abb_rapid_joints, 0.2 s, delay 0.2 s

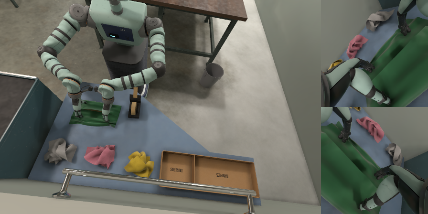R joints 79 45 -53 90 80 -99 87, 636 -124 19, -16 -1 -99, 99 0 -16, 74, tips 13 -3 104, 17 85 105, 4 83 105. L joints 98 37 -77 82 85 -86 96, 636 32 19, -16 0 -99, -99 0 16, 76, tips 13 4 105, 18 -85 105, 3 -84 105. Torso joints 119. Base. Camera 961 297 875, -44 5 -90, -12 99 11
T_ROB_R: MoveAbsJ [79.2,44.5,-53.1,89.8,80.0,-98.8,87.0], vmax, fine, tool0;
T_ROB_R: g_MoveTo 74.3;
T_ROB_R: Set_thumb [12.5,-2.9,104.4];
T_ROB_R: Set_index [17.4,84.9,104.7];
T_ROB_R: Set_middle [3.6,83.1,104.9];
T_ROB_L: MoveAbsJ [97.9,36.9,-77.4,81.6,85.5,-86.0,96.3], vmax, fine, tool0;
T_ROB_L: g_MoveTo 76.4;
T_ROB_L: Set_thumb [12.7,4.2,104.5];
T_ROB_L: Set_index [18.0,-85.5,104.7];
T_ROB_L: Set_middle [3.5,-84.2,104.7];
Set_torso [118.8];
Set_base [0.0,0.0,0.0];

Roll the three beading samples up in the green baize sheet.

T_ROB_R: MoveAbsJ [78.9,44.5,-53.2,89.9,79.7,-98.6,87.1], vmax, fine, tool0;
T_ROB_R: g_MoveTo 80.3;
T_ROB_R: Set_thumb [12.5,-6.0,104.6];
T_ROB_R: Set_index [17.3,84.3,104.9];
T_ROB_R: Set_middle [3.6,90.1,104.9];
T_ROB_L: MoveAbsJ [97.8,36.9,-77.5,81.6,85.5,-86.1,96.4], vmax, fine, tool0;
T_ROB_L: g_MoveTo 79.8;
T_ROB_L: Set_thumb [12.7,4.9,104.6];
T_ROB_L: Set_index [18.0,-84.8,105.4];
T_ROB_L: Set_middle [3.5,-90.2,104.7];
